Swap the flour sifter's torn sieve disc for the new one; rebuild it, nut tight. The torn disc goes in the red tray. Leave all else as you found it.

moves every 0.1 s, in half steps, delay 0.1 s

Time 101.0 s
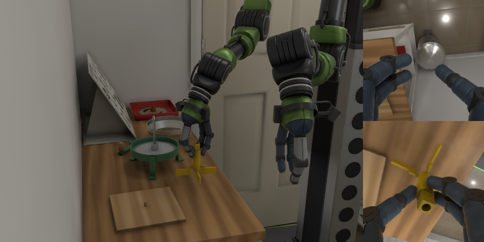C520 R508611507500600500577500564011t500485645i512512646m488515647e559537595 L552588425500600500503500400030t500524646i512477647m488477647e594552516

R463380541502570501500t500514494i500490495m500488495
R454386548502572501500i500489495m500487495
R446390556503572499500
R440396561503572499500
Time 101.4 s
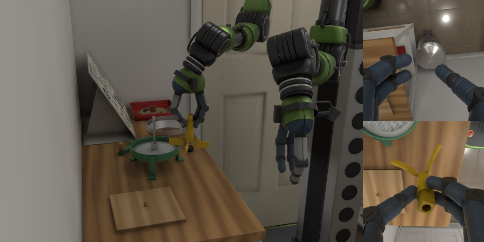C520 R503591513500600499595500530011t500485645i512512646m488515646e559538596 L552588425500600500503500400030t500524646i512477647m488477647e594552516

R435402566503570499500
R434410570502570501500
R434420570502572501500
R437436567502574501500
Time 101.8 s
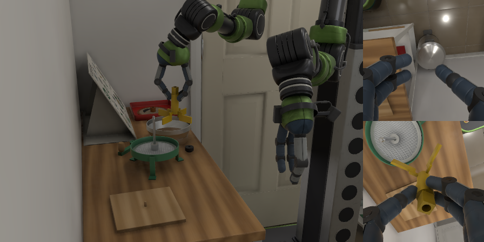C520 R492575524500600499599500490010t500485645i512511646m488515646e554536595 L552588425500600500503500400030t500524646i512477647m488477647e594552516

R441456562503576499500
R449484554501576498500
R454514548501576498500
R464544539502572501500t500511496i500491497m500489496
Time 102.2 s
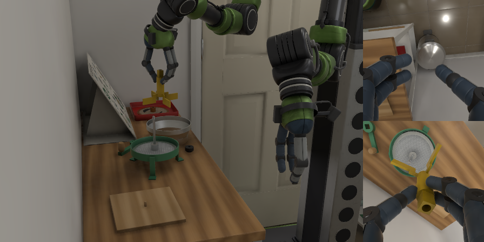C520 R482567534500600499586499448010t500485645i512511646m488515646e547531593 L552588425500600500503500400030t500524646i512477647m488477647e594552516

R478570527502564501500t500509497i500493498m500491497
R489576517502548501500
R499568508t500510496i500492497m500490496
R500546504t500512495i500491496m500489495
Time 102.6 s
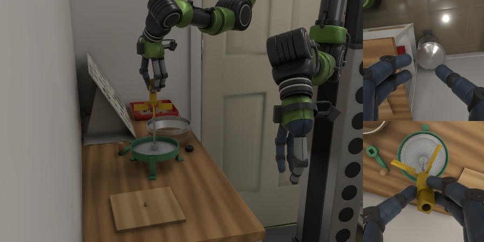C520 R477577539501600500560500420011t500485645i512512646m488515647e542527592 L552588425500600500503500400030t500524646i512477647m488477647e594552516

Rt500513494i500490495m500487495
Rt500509497i500493497m500491497
hold
hold
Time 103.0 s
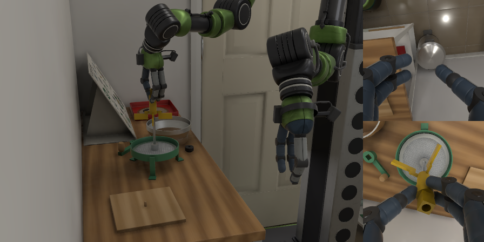C520 R477583539500600500556500417011t500485645i512512646m488515646e542527592 L552588425500600500503500400030t500524646i512477647m488477647e594552516

R505500504500506500500
R507502505500514500500
R508506508498518499500
R506508507
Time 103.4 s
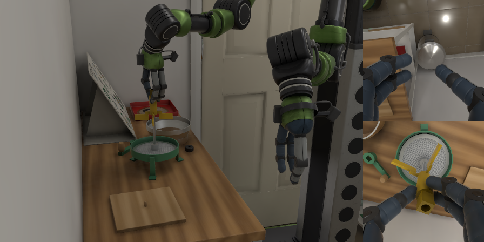C520 R477583540500600500554500416011t500485645i512512646m488515646e541527592 L552588425500600500503500400030t500524646i512477647m488477647e594552516

R504510506
R501510503
R501512503
R503498503t500511496i500492497m500489496
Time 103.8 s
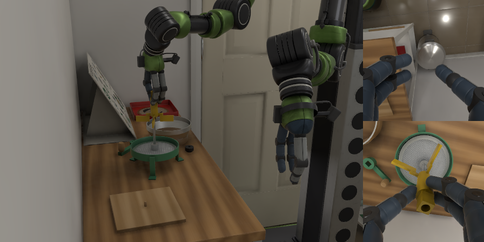C520 R478585540501600499549499413011t500485645i512512646m488515646e541527592 L552588425500600500503500400030t500524646i512477647m488477647e594552516

Rt500512495
hold
Ri500491497
R501498503
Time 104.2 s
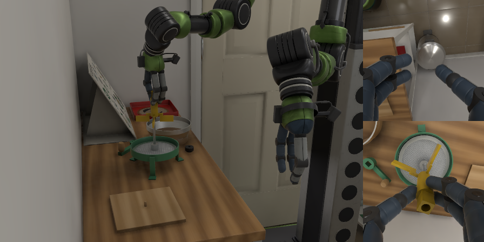C520 R478585540501600499549499413011t500485645i512512646m488515646e541527592 L552588425500600500503500400030t500524646i512477647m488477647e594552516

hold
Rt500509497i500493497m500491496
R501494503
R501490503
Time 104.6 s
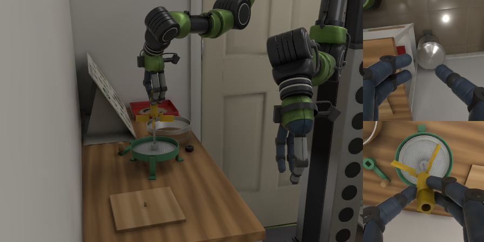C520 R478585540501600499549499413011t500485645i512512646m488515646e541527592 L552588425500600500503500400030t500524646i512477647m488477647e594552516

R498488504501500503500
R498492506
R498500504
R500506504
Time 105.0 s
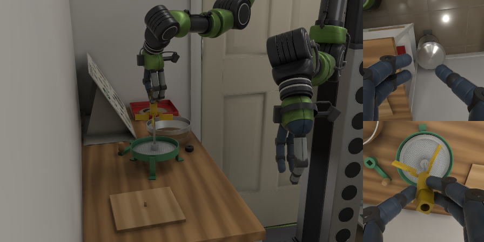C520 R477583540500600500549500413011t500485645i512511646m488515646e541527592 L552588425500600500503500400030t500524646i512477647m488477647e594552516

R501510503
R503510503
R503512503
R503498503t500510496m500491497
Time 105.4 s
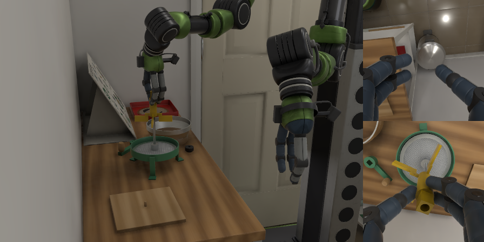C520 R477585540500600500549500413011t500485645i512511646m488514646e541527592 L552588425500600500503500400030t500524646i512477647m488477647e594552516

Rt500511496i500493498m500490497
hold
Ri500492497
hold
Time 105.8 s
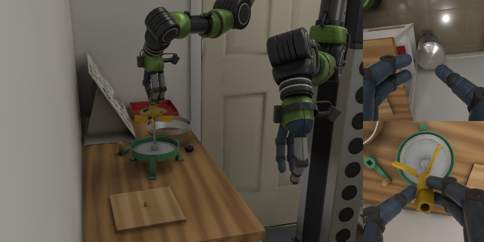C520 R477585540500600500549500413011t500485645i512512646m488514646e541527592 L552588425500600500503500400030t500524646i512477647m488477647e594552516

hold
Rt500509497i500493498m500491497
R501494503
R501490503
